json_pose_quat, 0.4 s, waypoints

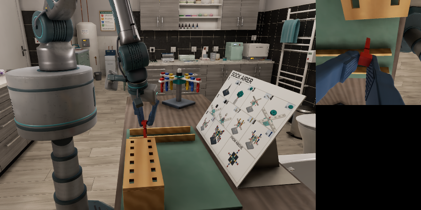R 265 -388 114, 19 22 -96, -75 66 0, 18. Base. Camera -20 -1060 413, 43 85 -31, 89 -46 -1
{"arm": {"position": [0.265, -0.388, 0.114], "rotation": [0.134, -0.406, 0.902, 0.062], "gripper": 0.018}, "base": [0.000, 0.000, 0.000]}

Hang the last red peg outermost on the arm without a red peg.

{"arm": {"position": [0.371, -0.301, 0.162], "rotation": [0.135, -0.347, 0.926, 0.054], "gripper": 0.000}}
